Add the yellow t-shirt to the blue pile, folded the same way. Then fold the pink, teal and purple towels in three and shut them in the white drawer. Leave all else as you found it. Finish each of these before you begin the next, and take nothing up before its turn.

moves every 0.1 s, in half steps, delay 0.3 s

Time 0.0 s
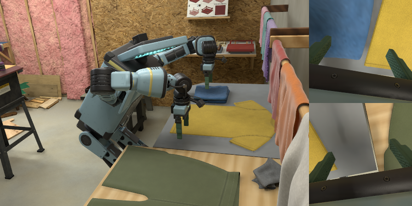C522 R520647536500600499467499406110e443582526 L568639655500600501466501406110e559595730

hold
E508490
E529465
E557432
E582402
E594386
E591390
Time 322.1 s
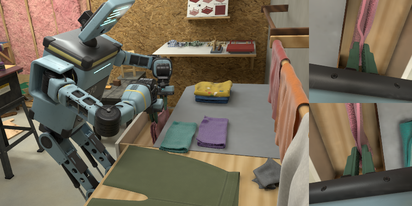C522 R489662590510597521595497470008e445618513 L502662629497597477405504530007e496618718

R496526501500500498500 L496524501
R493526504 L493526504500500498500
R491526504500500498500 L491526504
R488526503 L490526502
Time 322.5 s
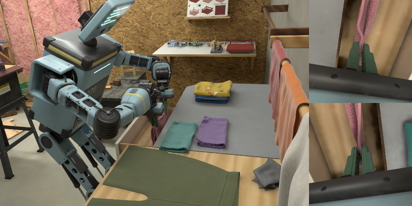C522 R489667590512597520595495470008e444621513 L501667629499597477405506529007e495620719

R486524503 L488526503
R486522503 L486524503
R484524504500500502500 L483522506500500502500
R481524505501500504500 L481522507
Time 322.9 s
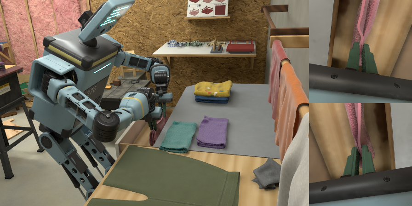C522 R487673591513597520595494470008e442624514 L499673630499597477405506530007e493623720

R481522507 L481522507500500502500
R481522507500500502500 L481522507501498504500
R481520507501500504500 L481522505501498504500
R481520505501500506500 L481522505501500504500
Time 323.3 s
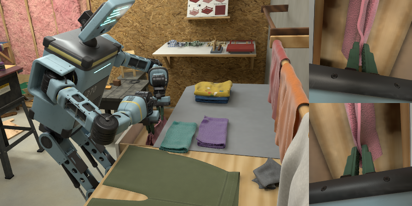C522 R483678592511597520595495470008e440627514 L495678631498597477405505530007e491625721

R479520505501500506500 L481520505501500506500
R479520505502500508500 L479520507502500508500
R481518507504498507500 L479520507502500508500
R481518507504498507500 L481518507504500507500
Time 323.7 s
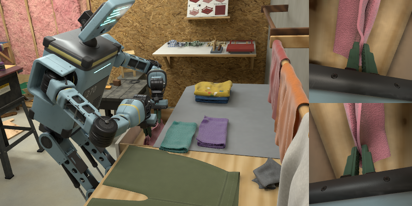C522 R478683594507597521595500470008e439630514 L491683633494597478404501529007e490627722

R479518505502500508500e496504501 L481516505504500507500
R481516505502500508500 L481516505502500508500
R483514506502500508500 L481514507502500510500
R481514507502500510500 L479512507503500512500
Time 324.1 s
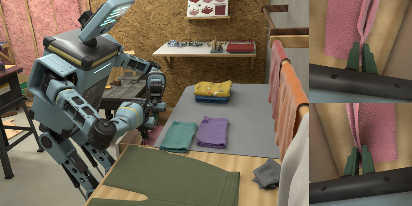C522 R474687595501597523595506470008e437632514 L486687634489597480405495530007e488629722

R481510507503500512500 L481510505503500512500
R481510505503500512500 L481510505503500512500
R481508505504500509500 L483510506505500511500
R483508504504500509500 L483510506504500509500
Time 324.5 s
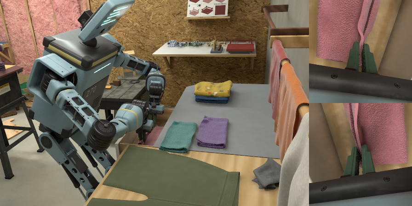C522 R470689596494597525595513471008e437634515 L482689635481597482405487530007e487630722

R485506506502500508500 L483508506502500510500
R487506505502500508500 L485506506502500508500
hold
hold
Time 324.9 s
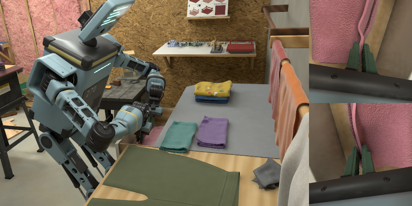C522 R467691597489596527594519471008e436635515 L479691636475596484406481529007e487631722

R500500500 L498500500500500502500
hold
L500502500
hold
R498500500
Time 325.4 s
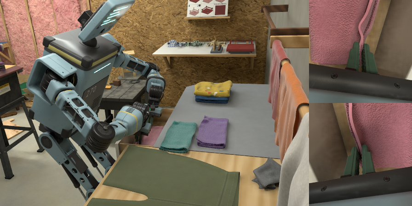C522 R466691598487595528593521471008e435636515 L478691637474595484407479529007e487631722

R498498500500500500505 L498500500500500500506
L496500501
R498498500498500500506 L498500500502500501504
hold
R498498500500500500504 L500498500500500500504
L498496500
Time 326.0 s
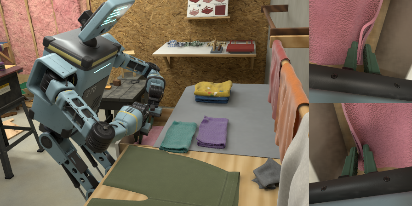C522 R465691598487595528593521471018e436636515 L477691637474595484407479529017e487631722

R498496500 L498496500
R496496501 L496496501
R494494501 L494494501
R490492502 L492492502
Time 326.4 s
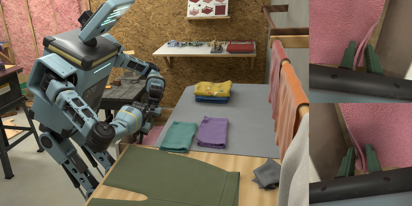C522 R465691598487595527593521471023e436636515 L477691637474595485407479529021e487631722

R490490502 L490490502
R492488502 L490488502
R494484501 L494484501
R496478501 L496476501
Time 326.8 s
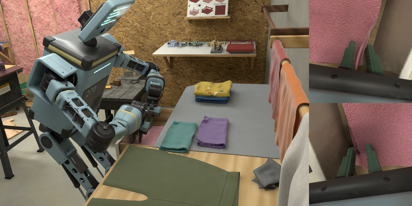C522 R463689598487595527593521471023e435635515 L476689637474595485407479529021e487631723

R498470500 L498470500500500500503
R500464500499498496500 L500466500499500496500
R506460499498498490504 L506460499498500492500
R510452498497500488500 L512452497497500488500e513476503
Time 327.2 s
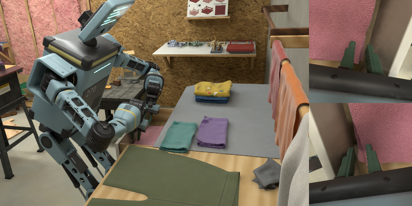C522 R462684598488595527593521471023e436634514 L475684638474595485407479529024e487629723

R512456497496500491500 L512456497498500490500e513476503
R506476499 L505474497
hold
R500500500
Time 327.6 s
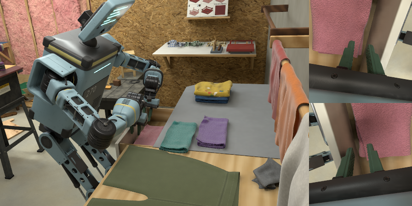C522 R464674598494597525595513471027e439629513 L476675637481597483405487529024e489625724

hold
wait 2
R505484497500500498500 L505484497498500499503
R508468492499500496503 L508468492497500495505
R514458488500500494500 L512458489499500494500
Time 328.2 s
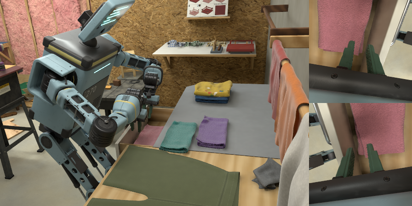C522 R464674598495597525595513471027e439629514 L476674637481597483405487529024e490624724

R515456486500500494503 L513454484499500494503
R516454482499500494500 L516452482499500494500
R517454479499500494500e506464484 L517454477498500492500
R520458474498500492500 L520458472496500493500
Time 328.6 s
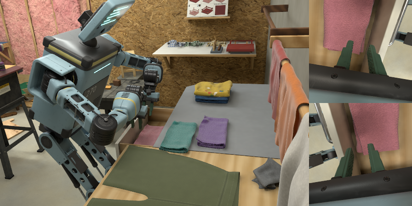C522 R466667596498597525595509471033e440625512 L478667635484597481405490530032e492622722

R523466469498500492504 L521464468496500493504
R524472463499500494500 L523472461499500494500
R526476456497500495503 L526476454499498494500
R526478448496500493500 L526478446498498492500
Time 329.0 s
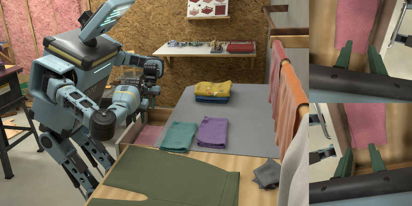C522 R470657591503597523596504471037e440618508 L482657630489597479405496530036e497619716

R526482440498500492500 L526480438498500492505
R529482433499500494500 L526482432499500494500
R530484431499500494504 L528484429499500494500
R530486431499500494500 L530486429496500493500
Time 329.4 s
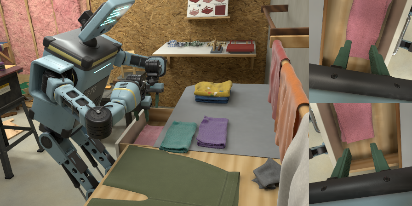C522 R477652579509597521596498471040e436614502 L488651618495597478404502529041e502618704

R530490431498500492500 L530488431496500493504
R533492434498500492500 L531490435498498492500
R532494438499500494503 L530494439498498492500e507484447
R534498446497500495500 L532498445
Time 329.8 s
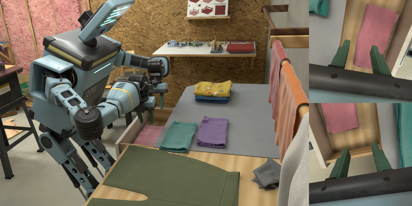C522 R483648564513597520595493471044e428610495 L495648602500597476405507529045e505617689

R534504453 L533504451497500497500
R533512459499500496500 L533512457499500496500
R534520461499500496500 L534518461499500494500
R533524465499500496500 L531522466
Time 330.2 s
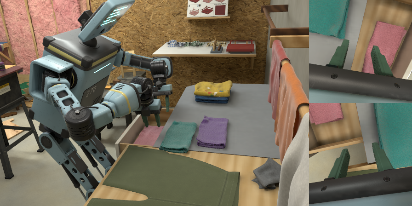C522 R489648553516597519595489471047e424609492 L501648591503597476405510528045e506614678

R530524470 L530524470497498497500
R527522475500498498500 L524524473
R524520480 L522522480
R514514488500500498500 L514512488500500498500
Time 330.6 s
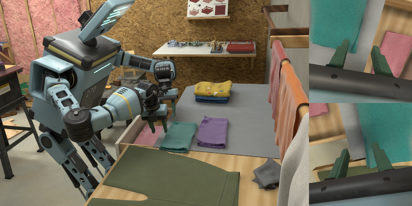C522 R496652545518597519595487472047e424611492 L508652583506597475405513528045e505615672

hold
hold
R500498500
R502500500 L500502500
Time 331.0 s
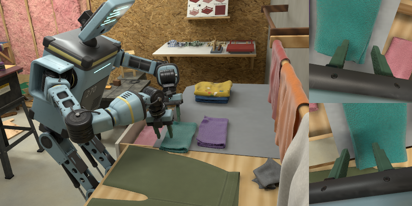C522 R500656541519596519595487472047e424612493 L511655579507596474405514528045e505616670

R501510498 L500510500
R500520498498500500497 L500520500500500500497
R500526498 L500528500
R500528500 L500530500
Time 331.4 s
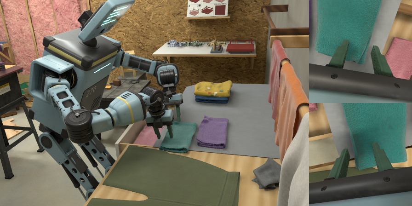C522 R500656541519596518595486472047e424612493 L511656579507596474405514527045e505616670

R500528498 L498530500
R500524498 L498524500
R500516498 L500518500
R500512500 L500512500502500501500
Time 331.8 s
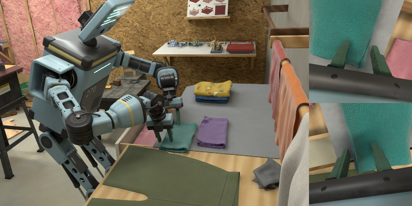C522 R500662541519597518595486473044e423614493 L511662579507596474405514527042e504619670

R502510500 L500510502
R502508500 L500508502
hold
hold
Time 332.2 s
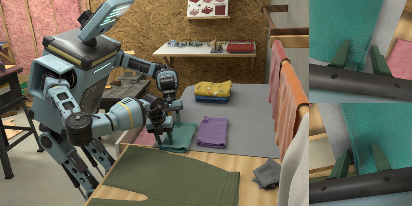C522 R500663541520596517595485473044e423615494 L511663579507596474405515527042e503620670

R501508498500500500493 L500508500500500502494
R503506497 L502506500
R503506497500500502491 L504506499500500502493
R504506499 L506506500
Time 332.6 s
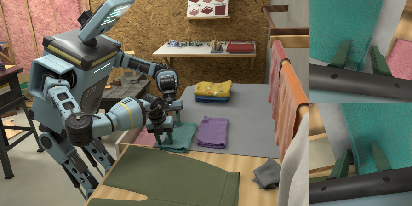C522 R501663541520596517595485473037e423615493 L511663579507596474405515527037e503620670

R506508499500500502490 L504508501502500501492
R506508499500500502490 L506506499
R503508497499500502496 L506508499502500501494
R505506497 L508506498
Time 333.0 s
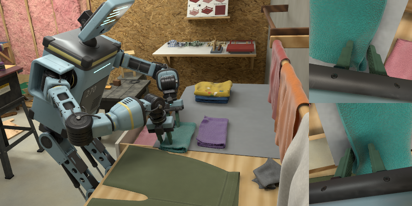C522 R502663540520596518595485473021e424615494 L512663579507596474405515527022e503620670

R505508497500500502492 L506506500500500502494
R507508496 L506508500
R505508497500500502495 L506508500500500500495
R505506497 L508506500
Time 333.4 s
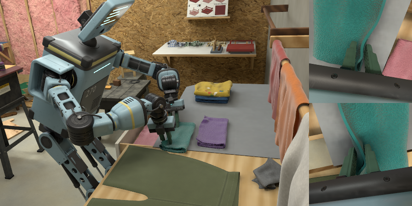C522 R503663540520596518595485473013e425615494 L513663579507596474405514527012e504619669

R505508497499502502495 L508506500
R507508496498502500495 L510506500
R505508497
R503508497500500502500
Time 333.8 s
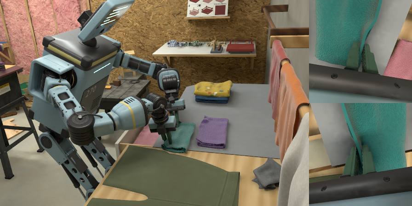C522 R504662540520596518595485473008e425615495 L514662578507596474405514527009e504619669

hold
R500508500
hold
hold
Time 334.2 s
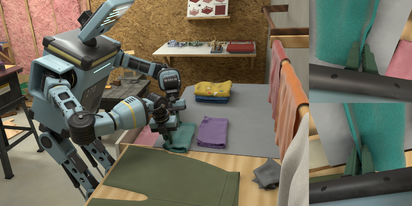C522 R504662540520596518595485473007e426614495 L515662578507596474405514527009e504619669

R500498498 L502496501502500501500
R498486500 L500484502
R496476501501500504500 L499474502502498501500
R496470501 L496468501502498501500
R494466501501498504500 L494466501
R493466504 L493464504502500501500
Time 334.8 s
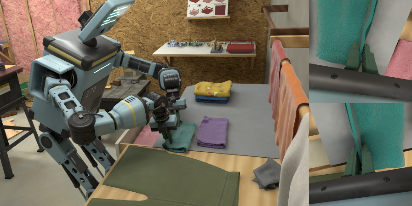C522 R504659540519597518595487473007e426613495 L515660579506597475405513527008e504618669

R491464504 L491462506503498503500
R489464507501500504500 L489462505501498504500
R487462507 L487462507501500504500
R486460512501500504500 L486460512
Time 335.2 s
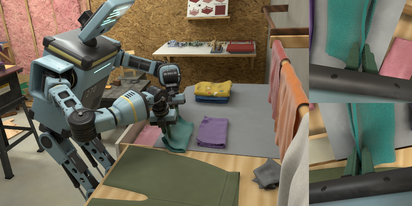C522 R503653540517597519596488473007e427610494 L514653579505597476404512527008e505614668

R483458516499500504500 L482458517501500504500
R479456524499500504500 L479456524
R477458531501500504500 L479458530501500504500
R475462533501500504500 L477462532503500503500
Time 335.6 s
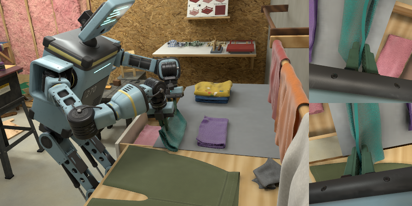C522 R500644542515597519596491473007e428607494 L511644581503597477404509526008e506611669

R476472535501500506500 L476472535503500505500
R478482536 L478482536
R481492540501500504500e514492507 L481492540501500504500
R481498546501500504500 L482498544501502504500e502500541
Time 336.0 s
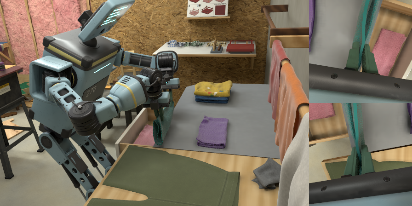C522 R495636549512597519596493473007e430604495 L506635588501597478404507526008e507608673

R482502552501502504500 L485500549501502504500
R485502555501502504500 L487500555501502504500
R485504557501502504500 L487504557501502504500
R487502557501502504500 L491500556501502504500
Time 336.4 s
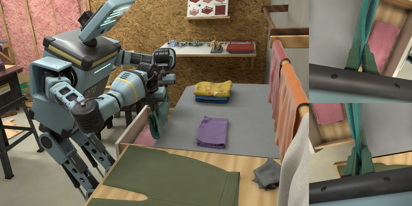C522 R491634558510597520596496473007e434603497 L502634597498598478404504527008e508608682

R489502554501502504500 L493502555503502503500
R492502551503502503500 L494502551503502503500
R495502545 L497502544501502504500
R498506540500500502500 L499504537
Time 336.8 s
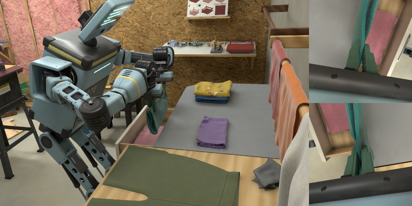C522 R488634571508598520596498471007e440604502 L499634609496598479404502528008e506610693

R500512535 L502512534
R501520531500502502500 L502520533
R500528527 L501528529502502501500
R500532525 L500532527
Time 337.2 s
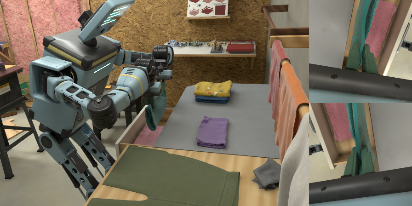C522 R487635580507598521596500471007e445605508 L499635618494598479404500529008e504611702

R501536522 L501536522
R501536522 L503536522
R502536518 L503536520
R503534514 L504534517
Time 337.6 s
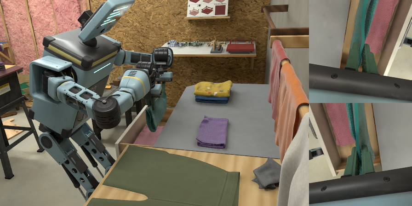C522 R487643587506597521595500470007e447609511 L499642625493598480404499530008e502614709

R503532512 L503532514
R502528510 L503528512
R500518506 L501518506
hold
